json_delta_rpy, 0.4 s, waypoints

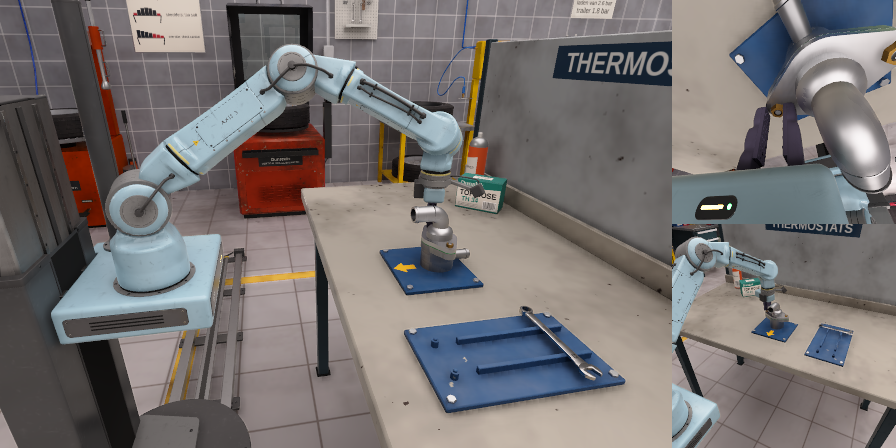R 678 -46 97, 0 0 -100, -34 -94 0, 17. Base. Camera 312 -816 440, 17 90 -39, 98 -19 0

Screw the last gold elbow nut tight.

{"arm": {"position": {"x": 1.0, "y": -0.4, "z": -1.0}, "rotation": {"roll": 0.2, "pitch": 0.0, "yaw": 7.0}, "grip": 0.38}}
